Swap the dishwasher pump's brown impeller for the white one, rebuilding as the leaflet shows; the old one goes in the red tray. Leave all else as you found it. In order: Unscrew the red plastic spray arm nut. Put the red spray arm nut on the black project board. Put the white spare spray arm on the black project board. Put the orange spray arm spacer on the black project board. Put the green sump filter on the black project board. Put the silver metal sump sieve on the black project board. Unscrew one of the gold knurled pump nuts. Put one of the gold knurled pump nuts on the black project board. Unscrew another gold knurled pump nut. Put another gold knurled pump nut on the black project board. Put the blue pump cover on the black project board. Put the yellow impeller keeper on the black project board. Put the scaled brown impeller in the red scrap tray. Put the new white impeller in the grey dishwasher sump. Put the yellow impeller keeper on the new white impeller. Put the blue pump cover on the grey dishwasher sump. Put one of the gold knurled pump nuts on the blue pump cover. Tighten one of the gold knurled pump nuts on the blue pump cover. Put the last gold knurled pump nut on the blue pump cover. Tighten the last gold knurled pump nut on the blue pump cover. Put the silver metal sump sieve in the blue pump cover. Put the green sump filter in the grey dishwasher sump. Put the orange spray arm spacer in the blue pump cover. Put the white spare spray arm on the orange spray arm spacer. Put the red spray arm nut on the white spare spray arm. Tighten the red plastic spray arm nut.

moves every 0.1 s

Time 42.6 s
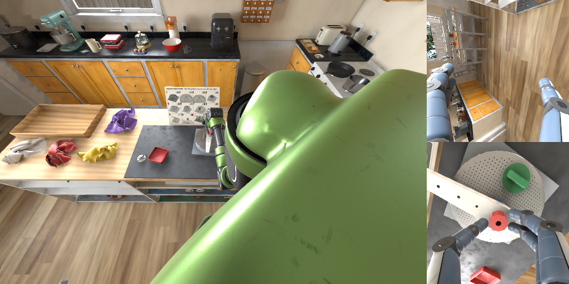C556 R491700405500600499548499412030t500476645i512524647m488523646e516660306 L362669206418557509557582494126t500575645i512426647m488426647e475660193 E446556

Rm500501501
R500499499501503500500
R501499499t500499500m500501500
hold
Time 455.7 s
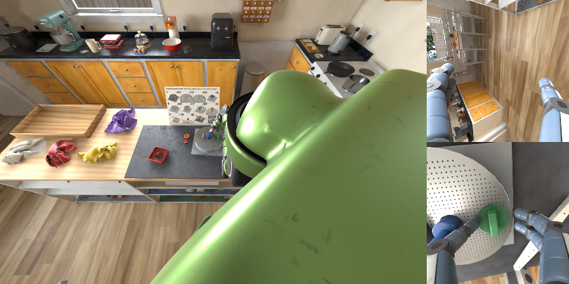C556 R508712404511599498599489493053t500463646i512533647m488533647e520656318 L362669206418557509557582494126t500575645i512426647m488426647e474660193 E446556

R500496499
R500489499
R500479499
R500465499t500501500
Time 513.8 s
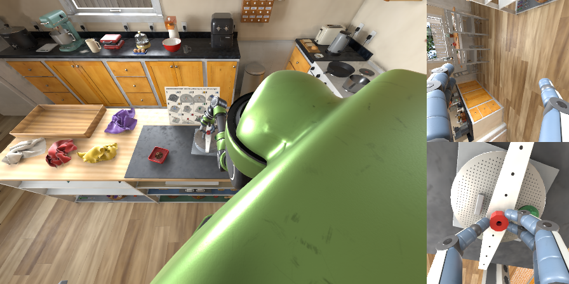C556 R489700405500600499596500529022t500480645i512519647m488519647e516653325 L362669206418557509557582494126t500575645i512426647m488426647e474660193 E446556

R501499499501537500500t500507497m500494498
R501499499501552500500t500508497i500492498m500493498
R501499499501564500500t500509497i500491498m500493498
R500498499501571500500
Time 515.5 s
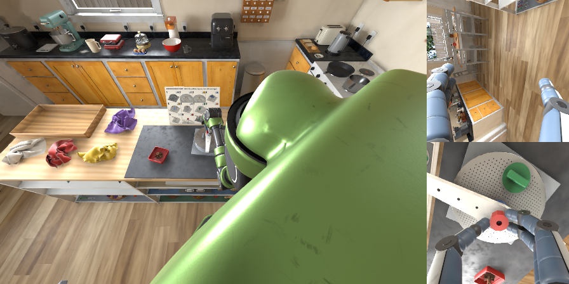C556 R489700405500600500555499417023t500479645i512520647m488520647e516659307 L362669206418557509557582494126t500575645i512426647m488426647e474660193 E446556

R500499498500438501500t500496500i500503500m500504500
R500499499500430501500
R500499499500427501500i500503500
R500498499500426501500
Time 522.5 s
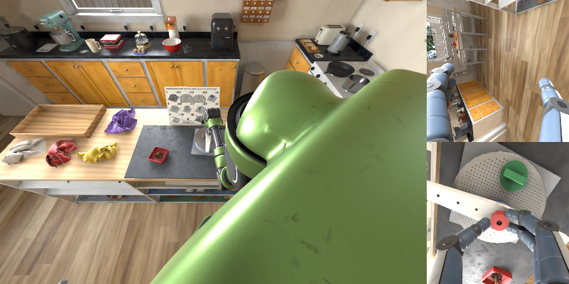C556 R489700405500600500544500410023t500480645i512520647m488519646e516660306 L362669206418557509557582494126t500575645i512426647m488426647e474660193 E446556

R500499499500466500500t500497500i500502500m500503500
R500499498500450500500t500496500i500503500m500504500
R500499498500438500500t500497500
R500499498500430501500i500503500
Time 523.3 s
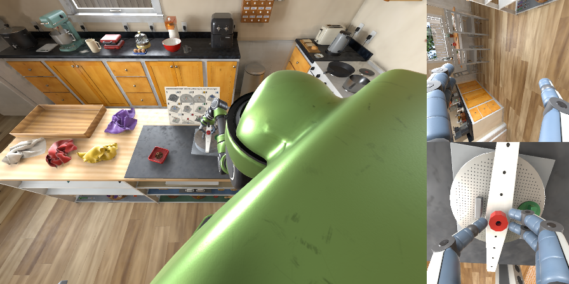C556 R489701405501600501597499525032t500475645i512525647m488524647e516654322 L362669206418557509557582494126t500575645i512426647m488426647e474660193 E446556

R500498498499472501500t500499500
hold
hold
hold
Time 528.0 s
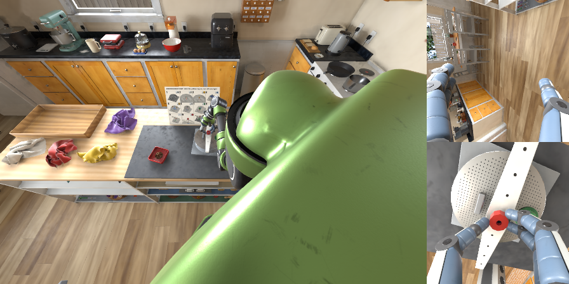C556 R489700405500600500593500536023t500479646i512519647m488520647e516653325 L362669206418557509557582494126t500575645i512426647m488426647e475660193 E446556

R500499499500511500500t500510496i500492497m500492497
R500499499500527500500t500516493i500487495m500488495
R501499499500544500500t500516493i500487495m500487495
R501499499501558500500t500516493i500486495m500486495
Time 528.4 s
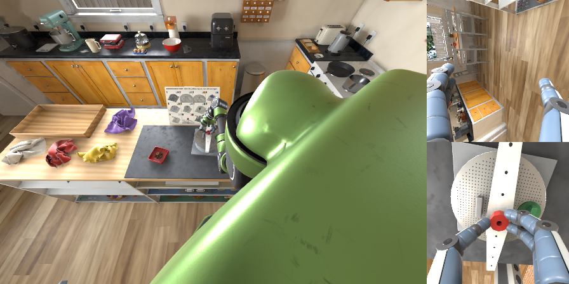C556 R489701405500600499598500518020t500481645i512518646m488519646e516654321 L362669206418557509557582494126t500575645i512426647m488426647e475660192 E446556

R501498499501564500500t500516494
R501498499501566500500i500487496
R501498499501563500500
R500498499501546501500
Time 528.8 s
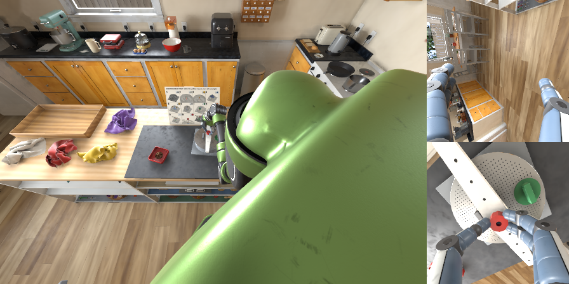C556 R489701405501600499586499450019t500481645i512516646m488519646e517658311 L362669206418557509557582494126t500575645i512426647m488426647e475660193 E446556

Ri500491496
hold
hold
hold
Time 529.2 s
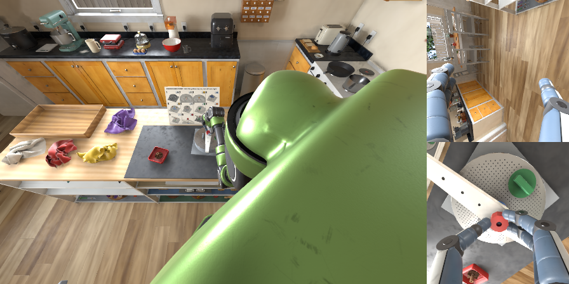C556 R489701405500600500567500426018t500482645i512516646m488520647e516659308 L362669206418557509557582494126t500575645i512426647m488426647e474660192 E446556

R499498498500501500500m500484494
hold
hold
hold
R500499498
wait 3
Rt500509497i500494498m500490497
R499498498t500502500i500499500m500498500
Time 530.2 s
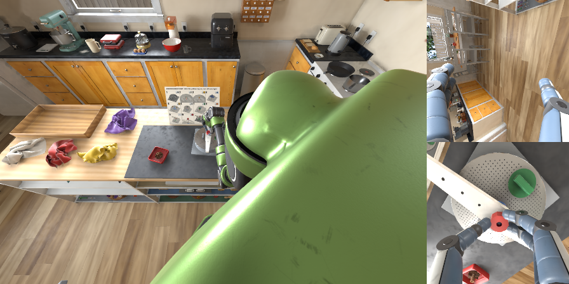C556 R490701405499600500567500426019t500482645i512515646m488520646e516659308 L362669206418557509557582494126t500575645i512426647m488426647e474660193 E446556

R499497498t500499500i500501500m500501500
Rt500498500i500503500m500502500
R499498498t500497500i500503500m500503500
Rt500494500i500508500m500506500
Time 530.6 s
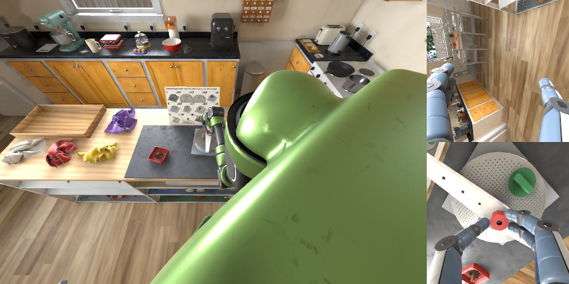C556 R489700405499600500567500425026t500478645i512520647m488523647e516659308 L362669206418557509557582494126t500575645i512426647m488426647e474660193 E446556

Rt500485500i500518499m500513499
Rt500484500i500520499m500514499
Ri500513500m500510500
Ri500505500
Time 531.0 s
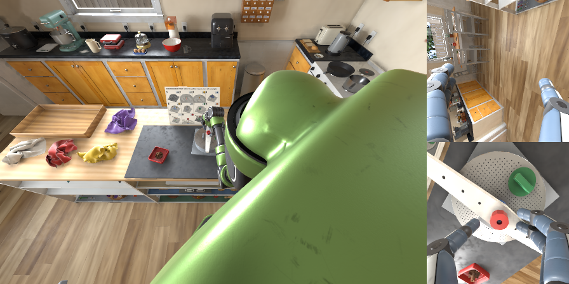C556 R489700405500600500567500425057t500463645i512538646m488537647e516659308 L362669206418557509557582494126t500575645i512426647m488426647e474660193 E446556

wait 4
R500495499
R500489499
R501479498
R501467497
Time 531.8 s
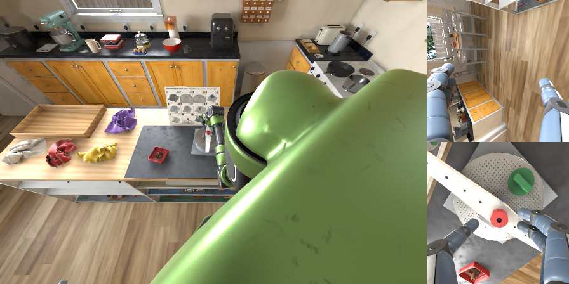C556 R489697405500600500567500425059t500462645i512538646m488537647e516659309 L362669206418557509557582494126t500575645i512426647m488426647e474660193 E446556

R503458492
R505453484
R507455473
R510461463
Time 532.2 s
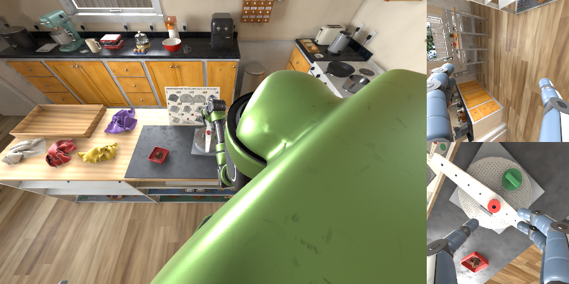C556 R490684401499600500567501425059t500462645i512538646m488537647e517659308 L362669206418557509557582494126t500575645i512426647m488426647e475660193 E446556

R512468457
R513476454
R512482457
R509488464
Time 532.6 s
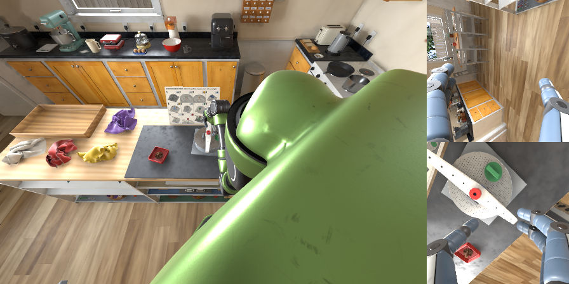C556 R494674387499600501567501425059t500462645i512538646m488537647e518661300 L362669206418557509557582494126t500575645i512426647m488426647e474660193 E446556

R507493475
R504496485
hold
hold
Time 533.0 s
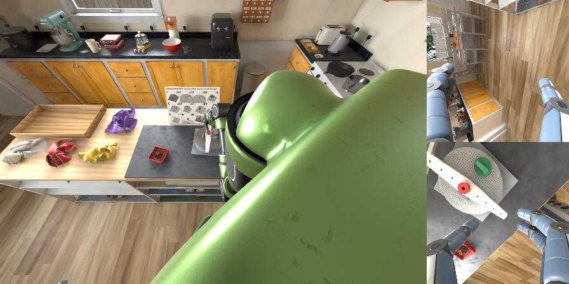C556 R496673381500600500567500425059t500462645i512538646m488537647e519662295 L362669206418557509557582494126t500575645i512426647m488426647e474661193 E446556

hold
hold
hold
hold
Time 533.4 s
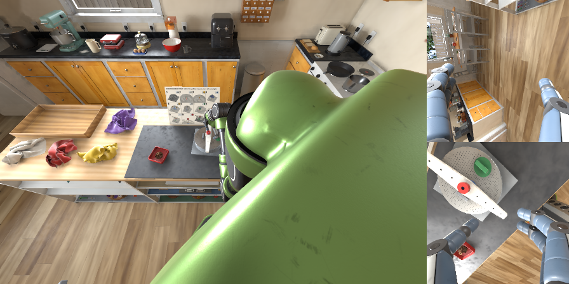C556 R496673381500600500567500425059t500462645i512538646m488537647e519662295 L362669206418557509557582494126t500575645i512426647m488426647e474661193 E446556

hold
hold
hold
hold
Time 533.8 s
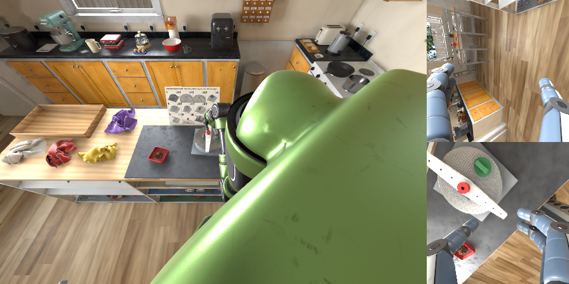C556 R496673381500600500567500425059t500462645i512538646m488537647e519662295 L362669206418557509557582494126t500575645i512426647m488426647e474661193 E446556

done
